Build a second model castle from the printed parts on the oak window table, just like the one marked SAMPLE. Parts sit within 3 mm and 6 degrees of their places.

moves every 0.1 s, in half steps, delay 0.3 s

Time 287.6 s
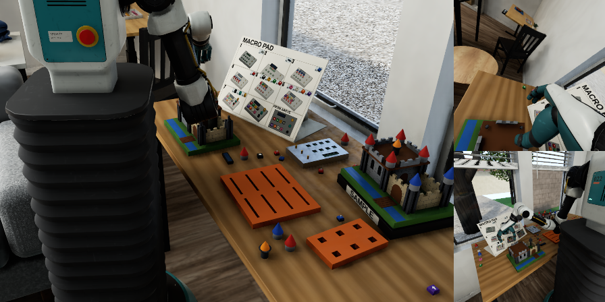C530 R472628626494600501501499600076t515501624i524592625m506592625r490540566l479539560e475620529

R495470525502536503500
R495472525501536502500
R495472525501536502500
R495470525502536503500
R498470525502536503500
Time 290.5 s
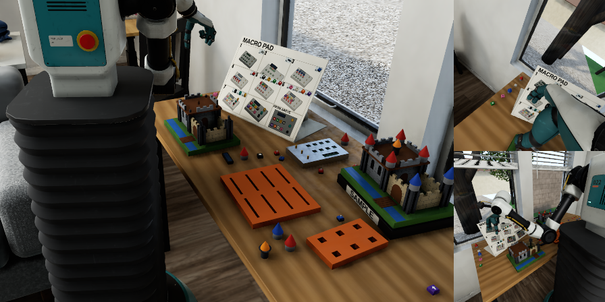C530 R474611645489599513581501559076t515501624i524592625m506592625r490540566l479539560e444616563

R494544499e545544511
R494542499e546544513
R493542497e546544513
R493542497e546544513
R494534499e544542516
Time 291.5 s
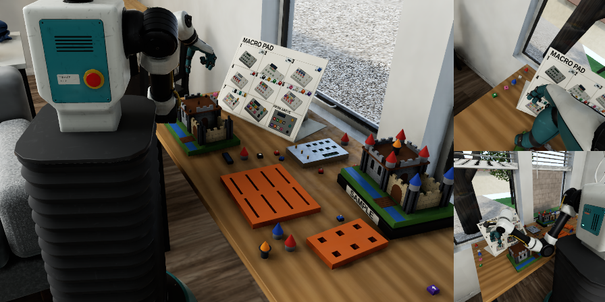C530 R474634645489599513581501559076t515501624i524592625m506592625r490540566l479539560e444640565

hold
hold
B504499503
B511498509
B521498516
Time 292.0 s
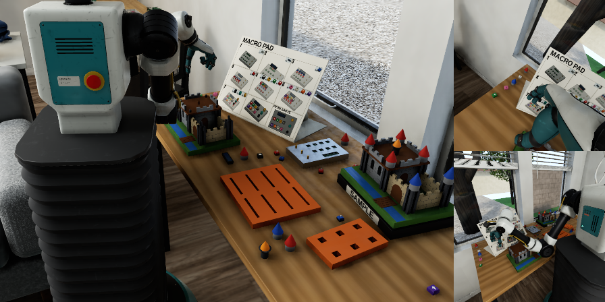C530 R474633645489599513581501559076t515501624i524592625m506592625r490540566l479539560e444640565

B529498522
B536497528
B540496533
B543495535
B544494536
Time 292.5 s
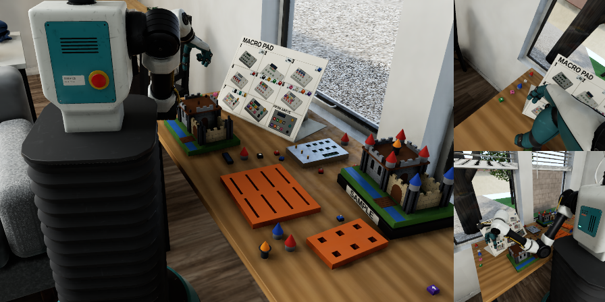C530 R469633655489598513578500563076t515501624i524592625m506592625r490540566l479539560e442640576

B541494533
B537495529
B529496524
B520497517
B511499509
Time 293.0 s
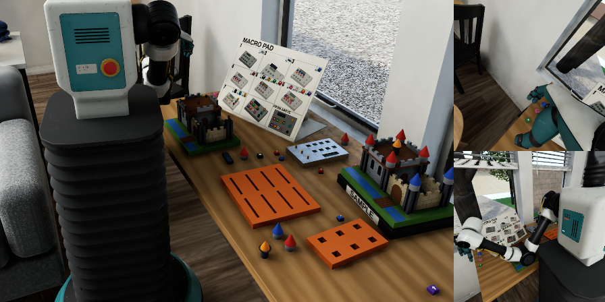C530 R449634686488599511569501572076t515501624i524592625m506592625r490540566l479539560e433639604

hold
hold
hold
hold
hold
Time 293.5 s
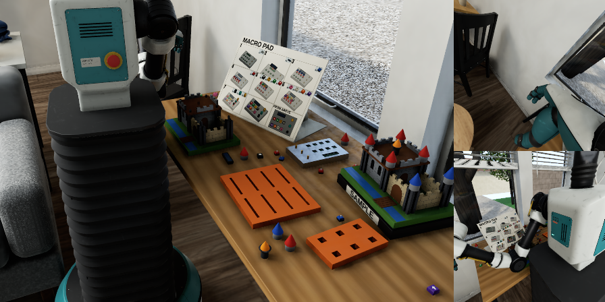C530 R440633697487599511566501575076t515501624i524592625m506592625r490540566l479539560e429639615

hold
hold
hold
hold
hold
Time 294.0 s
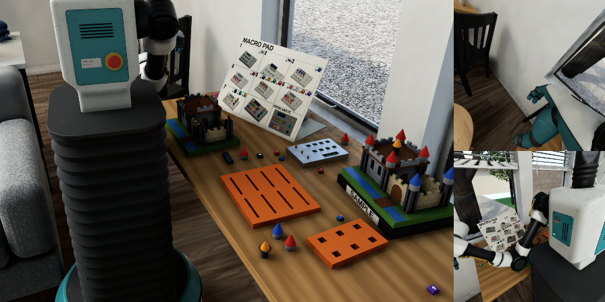C530 R441633696487599511566501576076t515501624i524592625m506592625r490540566l479539560e430639614

R512500510500510500500t500505500i500494500m500494500
R530500523502520499500t500511500i500488500m500488500
R547502536502530499500t500511500i500488500m500488500
R558504542503534501500t500511500i500488500m500488500
R564504545503538501500t500510500i500490500
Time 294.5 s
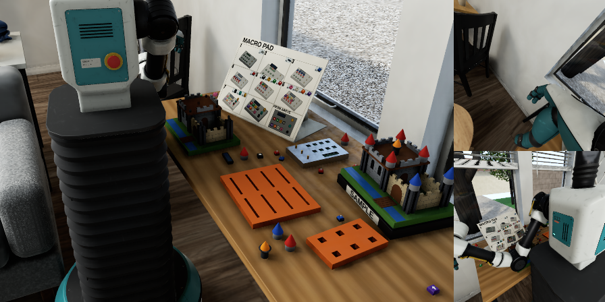C530 R442633697487599511567501574074t515502625i524591625m506591625r490540566l479539560e430639615

R564502545504540500500t500509500i500495500m500495500
R565506542504540499500t500501500
R566508539504538499500t501512498i499492499m500491498r500501498l500500498
R573512535504538500500t500504499i500497499m500497499r500501500l501500500
R577520529504540500500t501516497i499492499m500493498r500500498l500501498
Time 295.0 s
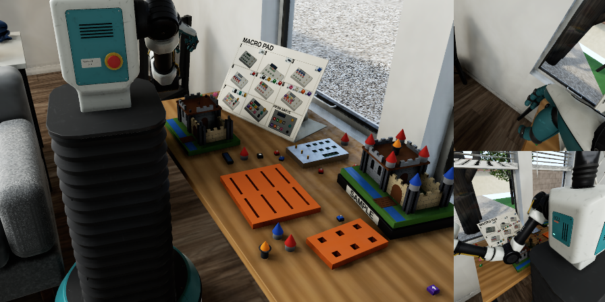C530 R457633707491598516586500551040t515519625i524573625m506575626r490540566l479539560e440634624

R584528520502540499500t499496501i500503501m500503501r500500501l500500501
R585536511502536499500l500500501
R589540503504536499500
R588544497504534499500
R590546494502534499500
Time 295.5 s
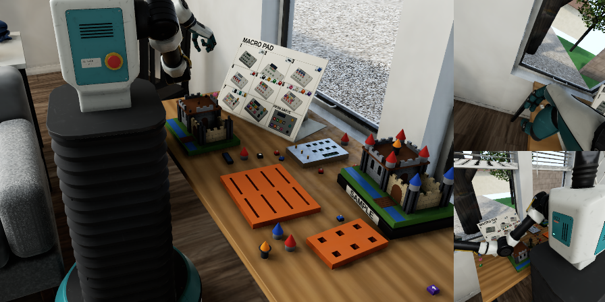C530 R477637715497598521598499518022t516531623i523567625m506568624r490540565l479539558e451628630

R588546497503534501500
R588546497503534501500
R586544496504532499500
R580538491502528499500
R571534490502522499500
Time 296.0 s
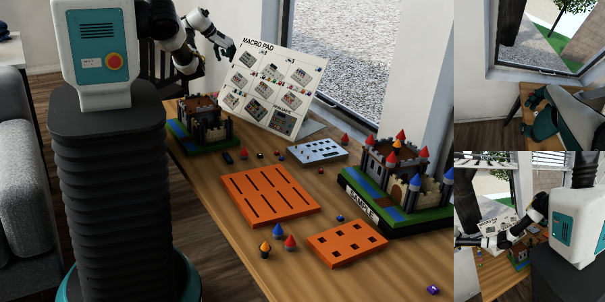C530 R501647715503597524599500487034t515522625i523571626m506572625r490541566l479539560e463625631

R565526486
R560524484
R553518482
R541516485
R522510492
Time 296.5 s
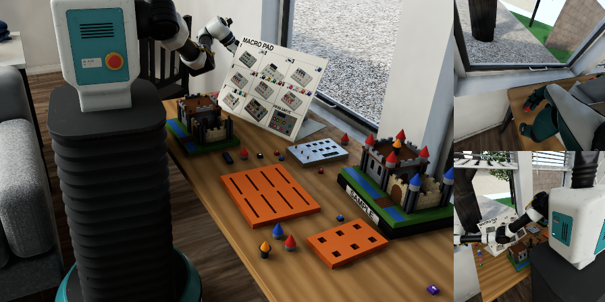C530 R522657713508597524594500466034t515522625i523571626m506572625r490541566l479539560e471621632

hold
hold
hold
R496500500
R499500496500506500500
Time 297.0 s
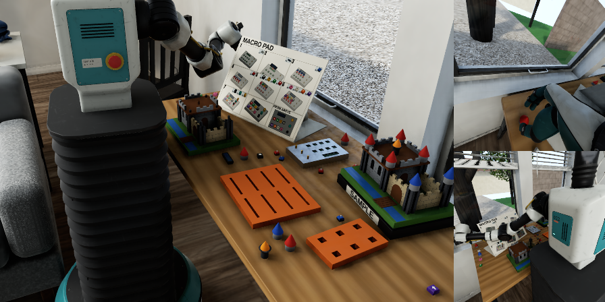C530 R532660710508597524594500466034t515522625i523571626m506572625r490541566l479539560e477620629

R501500491499514498500
R500500489499518498500
R498500490499518498500
R499500492500514500500
hold
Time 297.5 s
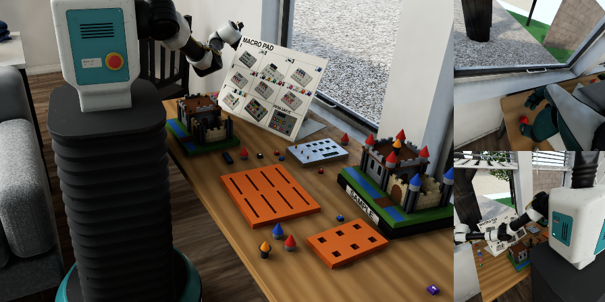C530 R532660709510597524593500462034t515522625i523571626m506572625r490541566l479539560e476620630

R497500497
hold
hold
R496520500
R497538499497498499500
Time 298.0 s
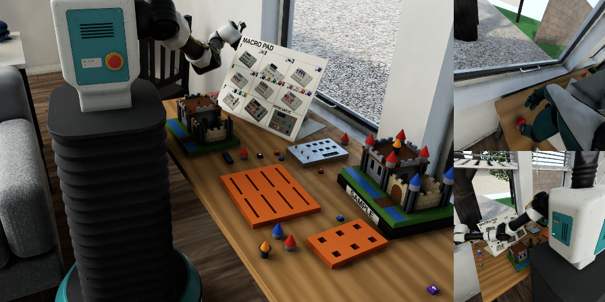C530 R533659707512597523588500453034t515522625i523571626m506572625r490541566l479539560e476619632

R497548497
R495544498
R495540498
R494536496
R494528496
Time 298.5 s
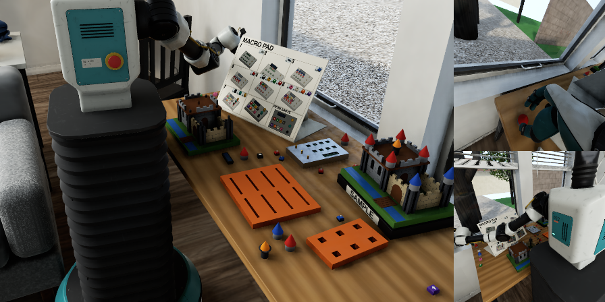C530 R533667707512597522589499454034t515522625i523571626m506572625r490541566l479539560e474619632

R494520496
R495510498
hold
hold
hold
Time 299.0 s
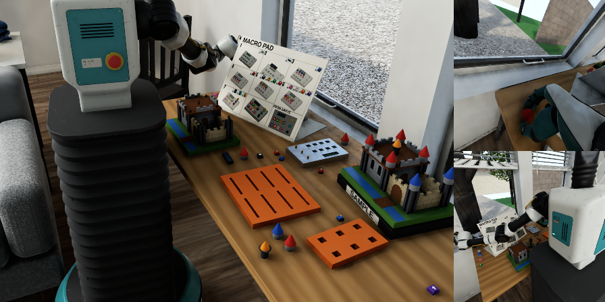C530 R533675707512597522589499454034t515522625i523571626m506572625r490541566l479539560e472619633

hold
R497500497
R499500498
hold
R497500497
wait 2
Rt500506500i500494500m500496501
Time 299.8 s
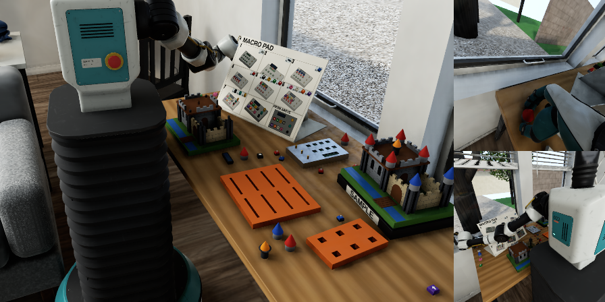C530 R533675708512597522589499454034t515522625i523571626m506571625r490541566l479539560e471618634

hold
Rt500506500i500494500m500495500
Rt500505500i500494500m500494500
Rt500505500i500494500m500494500
Rt500502500i500493500m500495500
Rt501503499i500497499m500499499
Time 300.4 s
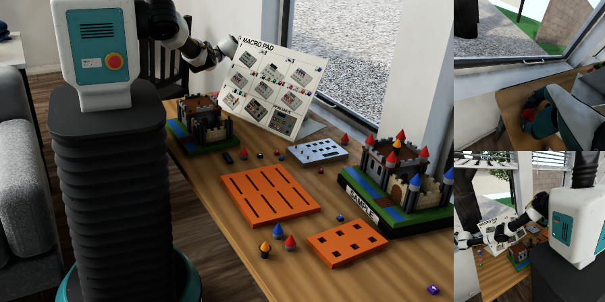C530 R534675707513597522589499454022t515528625i523565626m506567625r490541566l479539560e471618634

Rt501508497i499496498m500498498r500500499l500500499
Rt502513496i499495498m500496498r500500497l501500497
Rt501513497i499494498
R494490496r500500497l501501497
R495472498m499495499r500500497l501500497
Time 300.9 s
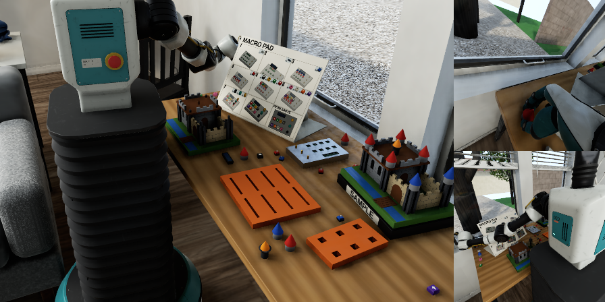C530 R533675707513597522589499454018t515530624i524561626m507564625r490541565l479539559e471618634

R497456499t501507498i499495498m499496498l500500498
R497450499r500500497l500500498
R495452498m500496499l500500498
R496456500i499496499r500501497l500501498
R496470500
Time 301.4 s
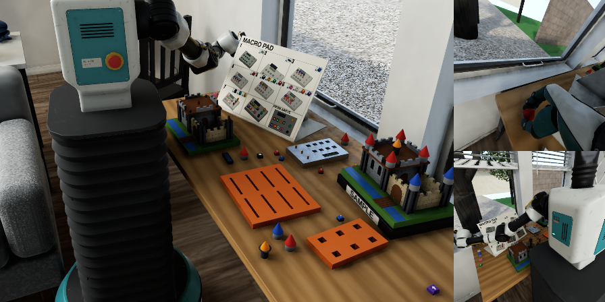C530 R533669708512597522589499454017t515531624i524561625m506564625r490540561l479539555e473619633

R497486499
Rr499501499l500501499
hold
R496500500
R492498501
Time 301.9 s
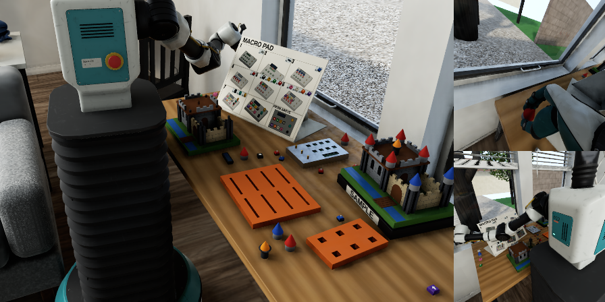C530 R533661708512597522589499454017t515531624i524561625m506564625r490541558l479540552e475618632

R472488504500496500500
R450476508500492500500
R432466513500488500500
R424458513500484500500
R421450512500476500500
R426440506500470500500t501509498m500496498r500501499
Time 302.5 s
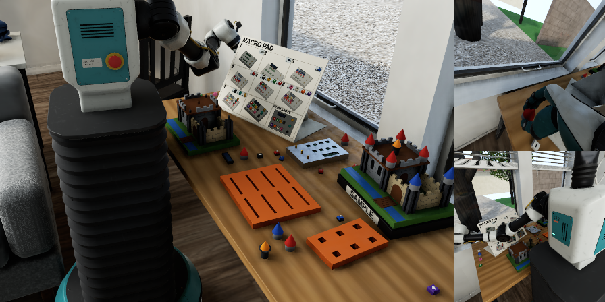C530 R527658709512597523590499457017t515531624i524561625m506564625r490542557l478541552e474620631

R429438503498466501500t501510498i499495499m500495498
R431436504498462501500t501511497i499494498
R445452506500460500500
R460470507500462500500l500501499
R470480507500462500500
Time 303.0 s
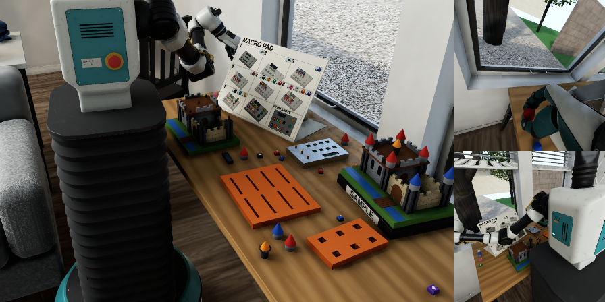C530 R509643710506597525598500480017t515531624i524561626m506564625r490543556l478541551e470625629

R475484507500462500500
R475486507500462500500
R476484509500462500500
R474486510500462500500
R472486510500462500500
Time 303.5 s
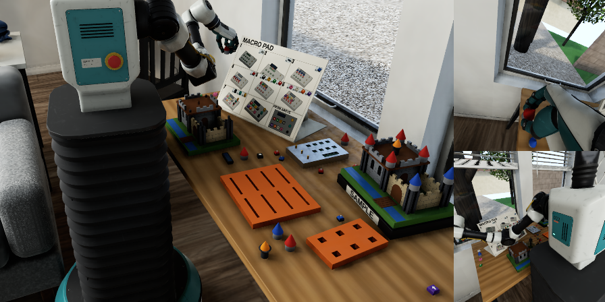C530 R500635711497597526599499514016t515531624i524561625m506564625r490543556l478542551e472627625

R472488510500464500500
R472486510500462500500
R474486512500462500500
R476488511499466498500
R478492510500472500500
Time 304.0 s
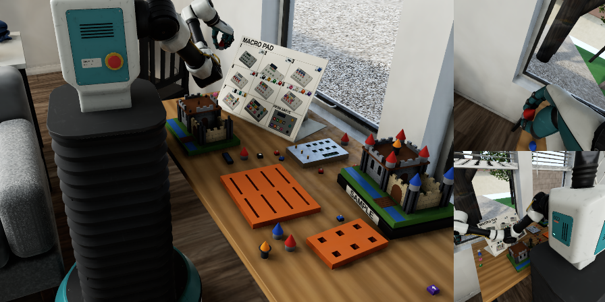C530 R494631712489597523589499545016t515531624i524561625m506564625r490543556l478542551e477627622

R482496509500480500500
R489498506500490500500
hold
hold
hold
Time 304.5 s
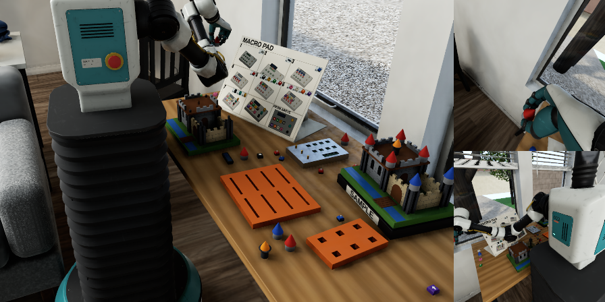C530 R489628714484597520575499566016t515531624i524561625m506564625r490543556l478542551e482626621

hold
hold
R495504508
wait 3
B499500500
B494502499
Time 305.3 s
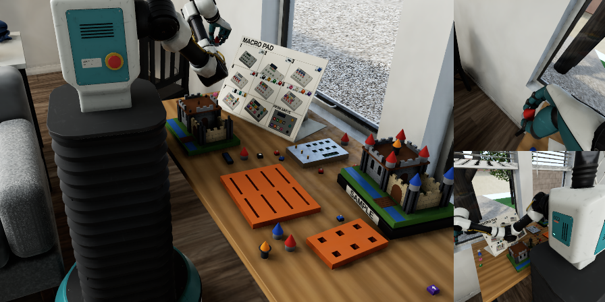C530 R489628714483597520575499566016t515531624i524561625m506564625r490543556l478542551e481625621

B484507498
Rt500511497i499495499m500494498 B472512497
B462516496
B454519494
Rt500507498i500496499m500496498 B447523493
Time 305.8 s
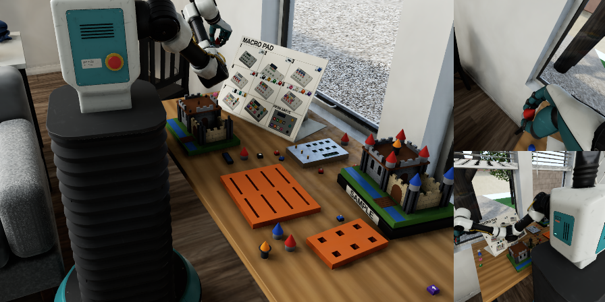C530 R490629710483597519575500566016t515531624i524561625m506564625r490543556l478542551e481626618

B443525493
B441525493
Rl501499501 B442524493
B445525492
B449526491
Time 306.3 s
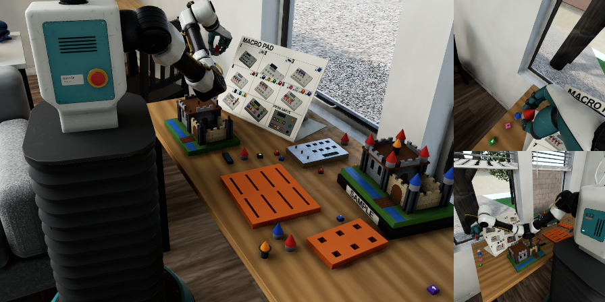C530 R489628677484597520577499564017t515531624i524561626m506564625r490543556l478542551e479626588

B456521494
B464514496
R503502497 B475509498
B487504500
hold
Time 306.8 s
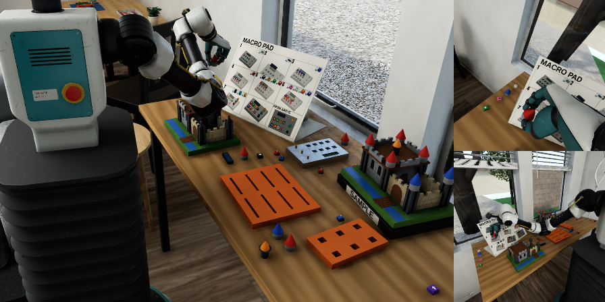C530 R488627646485597521578499562017t515531624i524561626m506564625r490543556l478541551e481625553

hold
hold
hold
hold
hold
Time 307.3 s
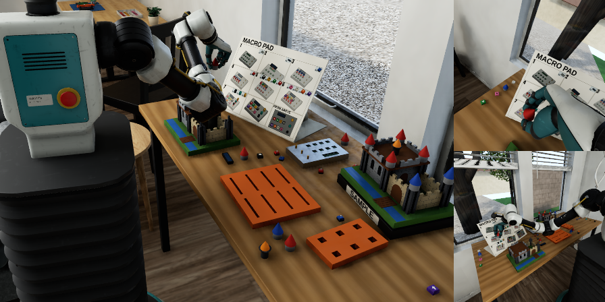C530 R489629643484597520578500562017t515531624i524561626m506564625r490543556l478541551e480625545

hold
hold
hold
hold
R489512481499494498500
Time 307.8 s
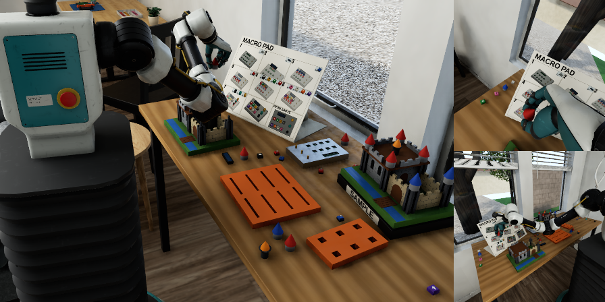C530 R489628641485597520578499562017t515531624i524561626m506564625r490543556l478541551e481625545

R481526467498488496500
R474542455498482494500
R468550451495476493500
R464554448494476492500t502507499i499496499
R464550452495476493500
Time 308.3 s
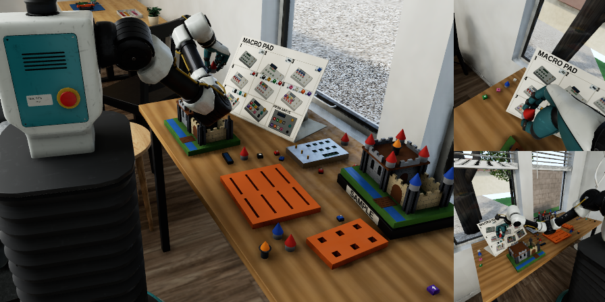C530 R487632638485597519575498566017t515531624i524561626m506564625r490543556l478541551e484626541

R471540463496482495500
R479528472497486497500
R487516484
R492506492t500508498
hold
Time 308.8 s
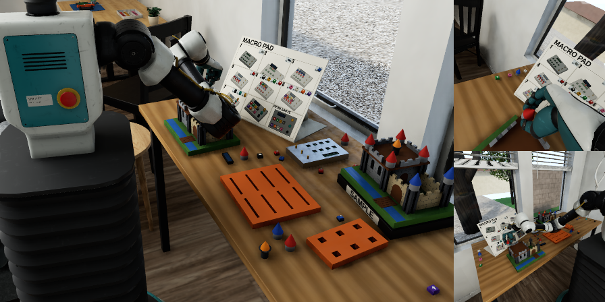C530 R480644626488598513561497579017t516530625i524561626m506564625r490543556l478541551e490629527

hold
hold
hold
R495498493
R494498492
hold
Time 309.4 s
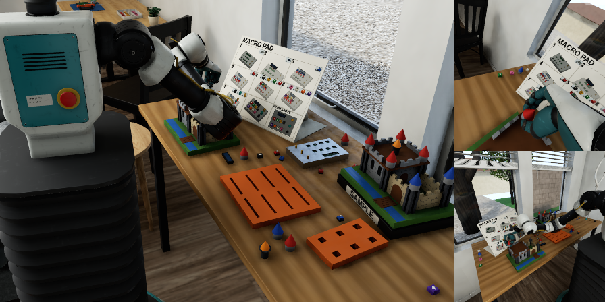C530 R479645625487598512560498580017t515531625i524561626m506564625r490543556l478541551e491629525

hold
R497502497
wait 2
R502502504498500496500
R507506510496498495500
R507506510
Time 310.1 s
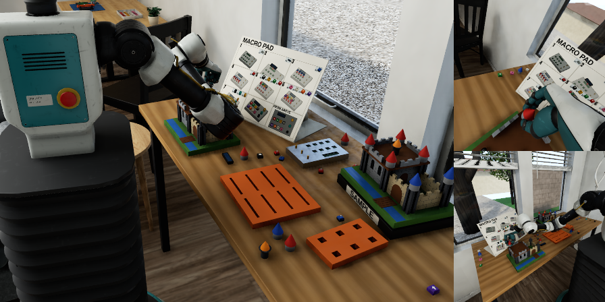C530 R479645624487598512560498580017t515531625i524561626m506564625r490543556l478541551e492628524

hold
hold
hold
R494502496
R494506496
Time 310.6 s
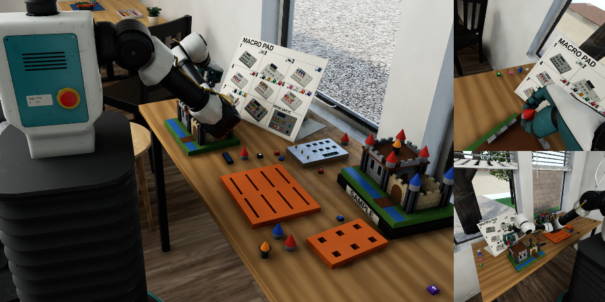C530 R481646626489599510559498581017t515531625i524561626m506564625r490543556l478541551e490629526

R494510496501500497500
R497514497
R495514498500500500500
R497512497
R497512497
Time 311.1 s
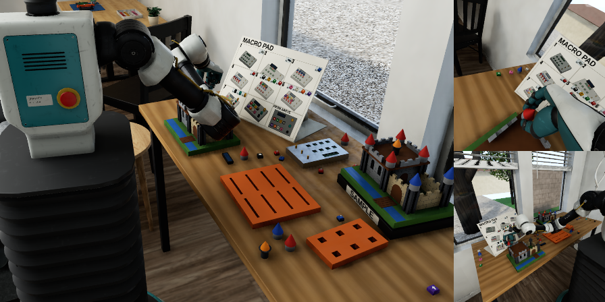C530 R480647626490599511559497581017t515531625i524561626m506564625r490543556l478541551e490630526

R497514497t500508498m500497500
R495512498
R495512498
R497510497
hold
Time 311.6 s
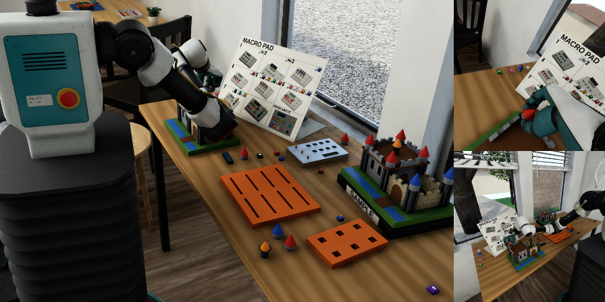C530 R480650626490599511559498581017t515531624i524561626m507564625r490543556l478541551e488631525

R497506497t501509497i499495498m500495498
Rt501510497
Rt501511497
R498498496500500500500l500501499
hold
hold
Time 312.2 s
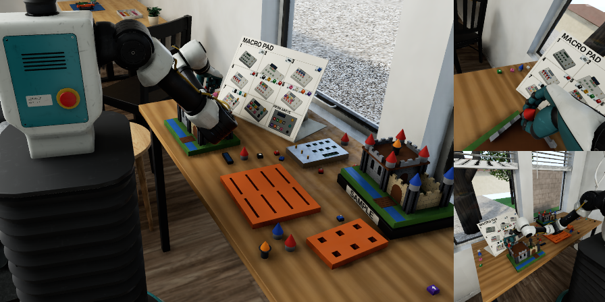C530 R480651626490599511559497581016t515531624i524560625m507564625r490543556l478541551e488632524

hold
Rt501510497
Rt500505499i499498499m500498499
Rt500499500i500501500m500501500
Rt500498500i500502500m500502500
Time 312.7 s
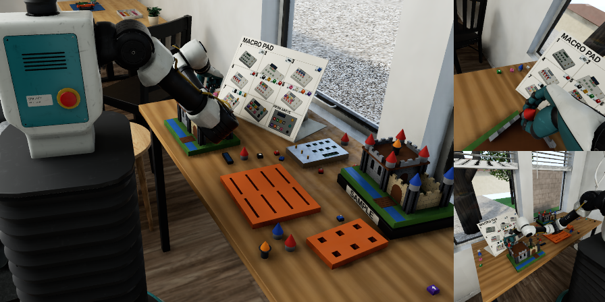C530 R481651626489599511559497580016t515531624i524560625m507564625r490543556l478542551e488631524

Rt500496500i500504500m500504500
Rt500491500i500511500m500509500r500499502l500498502
Rm500506500r500497504l500499503
Rt500495500r500498506l501498506
Rr500499504l500500504
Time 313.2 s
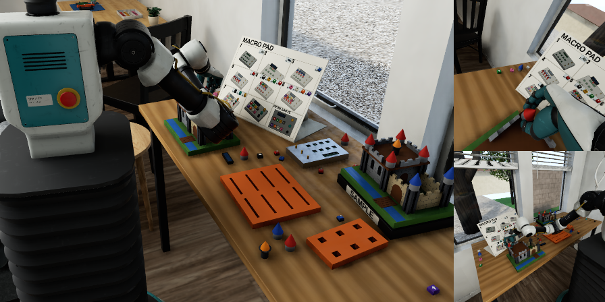C530 R481651626489599511559497580023t515528624i524564625m507568625r490543556l478542551e488631524

Rl500500502
Rr500500502l500500502
R497488497
R495468498r500500502
R496448500r500500502l501500501
R499438503r500500502
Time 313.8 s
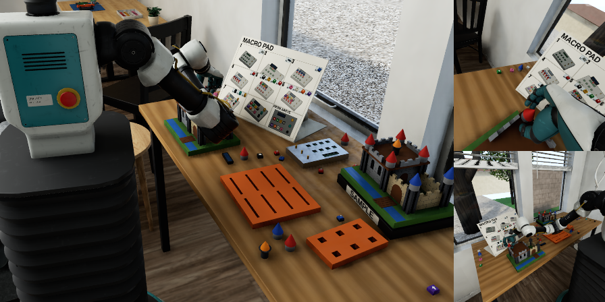C530 R481651626489599511559497580037t515521624i524573625m507573625r490540562l478540556e489631524

R508440514497506497500
R520450526493514494500l500499501
R528468540489522494500
R535482550485528491500
R536494552485532491500
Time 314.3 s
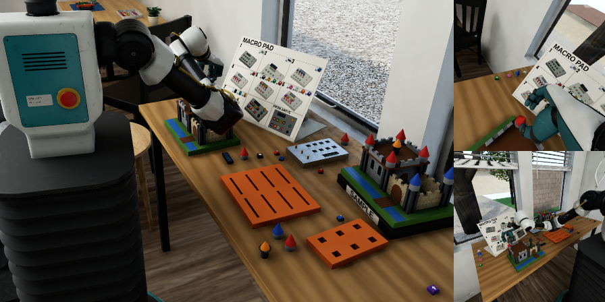C530 R482638627490599511561497580037t515521624i524573625m507573625r490540566l479540558e491627530

R533502547484530489500
R525516533490522491500
R516530517
R509530505
hold
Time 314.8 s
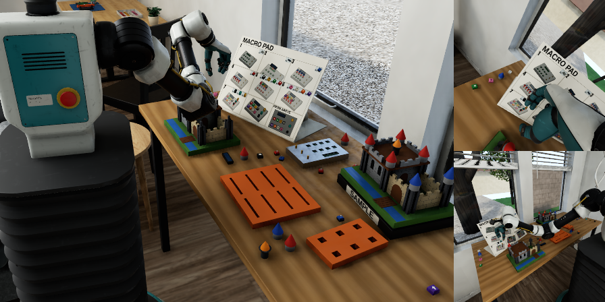C530 R491634640497600500577502563037t515521624i524573625m507573625r490540566l478539559e471626551

hold
R497500497499500498500
hold
hold
hold
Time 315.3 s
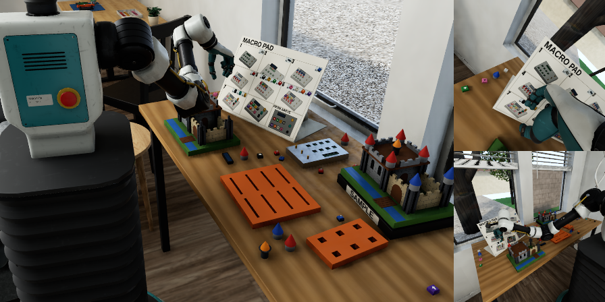C530 R494639642499600498580502560037t515521624i524573625m507573625r490540566l478539559e468626553

hold
hold
R498498496
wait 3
B503499501
B509498503
B518497506
B527495509
